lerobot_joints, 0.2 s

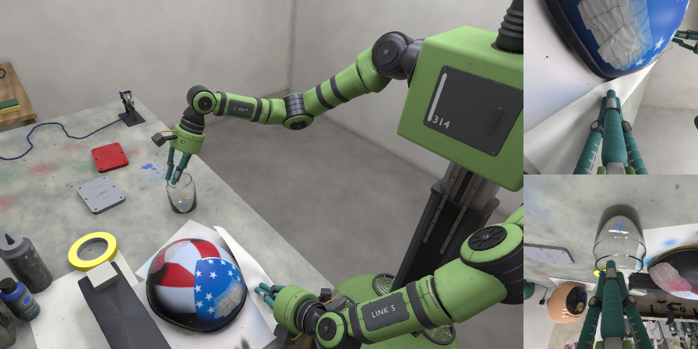R joints 23 41 10 79 -136 82 -59, 552 -498 114, 50 3 -87, -61 72 -33, 15. L joints 72 1 -137 46 35 38 148, 530 -122 18, 6 -88 -47, 16 -46 88, 3. Torso joints 791. Camera 801 228 708, -48 -62 -62, -80 60 1
{"right_j1.pos": 23.3, "right_j2.pos": 41.2, "right_j3.pos": 10.0, "right_j4.pos": 79.0, "right_j5.pos": -136.3, "right_j6.pos": 82.3, "right_j7.pos": -58.6, "right_grip.pos": 15, "left_j1.pos": 72.2, "left_j2.pos": 0.9, "left_j3.pos": -136.9, "left_j4.pos": 46.0, "left_j5.pos": 34.9, "left_j6.pos": 37.8, "left_j7.pos": 148.2, "left_grip.pos": 3, "t1.pos": 791.2}

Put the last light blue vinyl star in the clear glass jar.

{"right_j1.pos": 23.4, "right_j2.pos": 41.1, "right_j3.pos": 9.8, "right_j4.pos": 78.4, "right_j5.pos": -136.2, "right_j6.pos": 82.5, "right_j7.pos": -58.7, "right_grip.pos": 15, "left_j1.pos": 72.1, "left_j2.pos": 0.6, "left_j3.pos": -137.0, "left_j4.pos": 45.5, "left_j5.pos": 34.8, "left_j6.pos": 38.0, "left_j7.pos": 148.5, "left_grip.pos": 7, "t1.pos": 791.0}
